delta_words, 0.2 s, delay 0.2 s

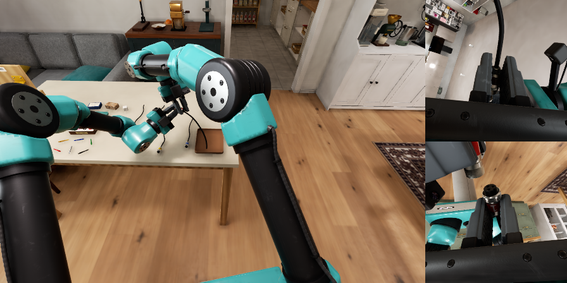R -111 422 584, 33 90 -27, 84 -16 52, 14. L -154 461 639, 67 -25 70, -49 -85 17, 14. Camera 703, 0 71 70, 100 0 0

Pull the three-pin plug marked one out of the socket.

R right 36 down 39 away 31 tipaway 2 ccw 1 tipleft 5 close 13 L right 18 down 39 away 13 tipaway 1 cw 21 tipleft 14 close 13
